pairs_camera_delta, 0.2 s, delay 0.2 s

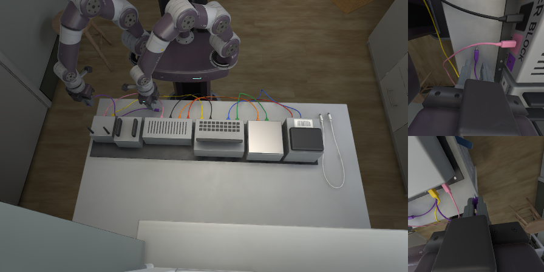R -512 -150 1236, 2 41 91, -97 -20 11, 10. L -235 -143 1258, 2 40 92, -27 89 -38, 24. Base. Camera 1139, -2 -41 -91

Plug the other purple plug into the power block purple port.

R: grip=-5 | L: position x=+6 y=+14 z=+24 rotation rx=-0.5 ry=-3.8 rz=-9.0 | base forward=+0 left=+0 turn_left=+0.0
